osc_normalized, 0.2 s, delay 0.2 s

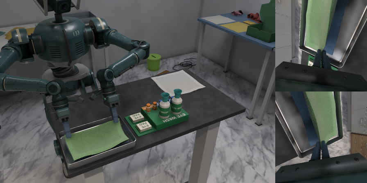R 578 -131 871, 42 0 -91, 91 -1 42, 6. L 578 84 871, 42 0 -91, -91 1 -42, 4. Base. Camera 1397 -206 1575, -76 37 -54, 45 89 -1

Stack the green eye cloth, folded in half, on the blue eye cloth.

[-0.031, 0.002, -0.049, 0.000, 0.000, 0.000, 0.87, -0.031, 0.000, -0.051, 0.000, 0.000, 0.000, 1.00, 0.000, 0.000, 0.000]
